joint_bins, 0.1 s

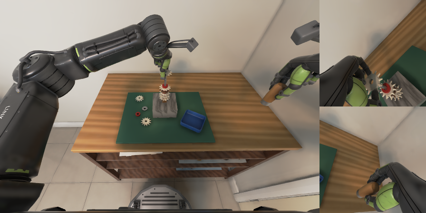R joints 133 82 -97 129 -98 100 -114, 370 -360 1110, 0 1 -100, 91 -41 0, 19, tips 14 28 124, 24 65 126, 6 60 124, -10 43 56, -22 42 51. L joints 96 15 -79 88 61 -84 60, 554 -27 1048, 3 0 -100, -98 21 -3, 24, tips 16 -20 106, 16 -74 107, 6 -44 66, -10 -42 59, -21 -41 54. Torso joints 382. Base. Head 0 49. Camera 101 -3 1348, 66 0 -75, 0 -100 0

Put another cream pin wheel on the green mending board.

128 128 128 128 128 128 128 11 128 128 128 128 128 128 128 128 128 128 128 128 128 128 128 128 129 128 133 128 126 131 25 128 128 128 128 128 128 128 128 128 128 128 128 128 128 128 128 128 128 128 128 128
